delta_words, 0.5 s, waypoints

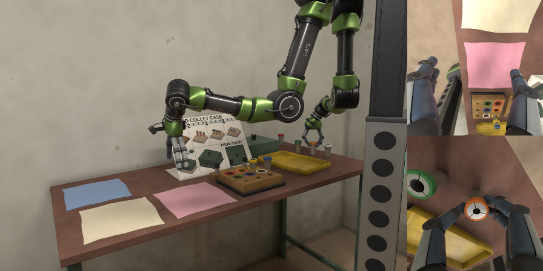R 596 410 1634, 0 100 0, 98 0 -19, 27, tips 0 -22 145, 12 22 146, -12 22 146. L -109 281 980, 0 100 0, -40 0 92, 126, tips 0 75 145, 12 -74 147, -12 -74 147. Base. Camera 474, -1 20 98, 100 4 0

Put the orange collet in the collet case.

R left 5 up 79 away 1 close 14t500507498i500494498m500494498 L right 0 B500500500
